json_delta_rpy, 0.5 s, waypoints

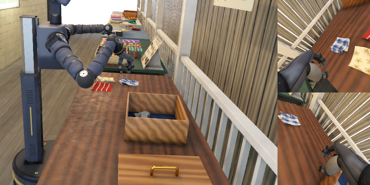R 474 -227 213, 0 0 -100, 93 37 0, 32, tips 15 23 124, 24 71 126, 6 70 126, -10 40 66, -21 39 60. L 505 400 186, -1 0 -100, -82 58 1, 21, tips 16 -29 124, 23 -65 125, 7 -65 125, -10 -40 66, -21 -39 60. Base. Camera 192 -1923 686, 21 92 -33, 98 -19 8

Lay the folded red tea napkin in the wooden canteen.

{"right": {"position": {"x": -50.3, "y": 174.9, "z": -40.0}, "rotation": {"roll": 0.1, "pitch": 0.7, "yaw": 27.7}, "grip": 0.33, "thumb": {"thumb_x": 0.2, "thumb_y": 0.3, "thumb_z": 0.0}, "index": {"index_x": 0.0, "index_y": 0.1, "index_z": 0.0}, "middle": {"middle_x": 0.0, "middle_y": 0.1, "middle_z": 0.0}, "ring": {"ring_x": 0.0, "ring_y": 0.0, "ring_z": -0.1}, "little": {"little_x": -0.6, "little_y": 0.1, "little_z": -0.3}}, "left": {"position": {"x": -0.2, "y": -0.1, "z": 0.1}, "index": {"index_x": 0.0, "index_y": -0.1, "index_z": 0.0}, "middle": {"middle_x": -0.5, "middle_y": -0.2, "middle_z": 0.4}, "ring": {"ring_x": 0.0, "ring_y": -0.1, "ring_z": 0.0}, "little": {"little_x": -0.2, "little_y": -0.4, "little_z": -0.4}}}
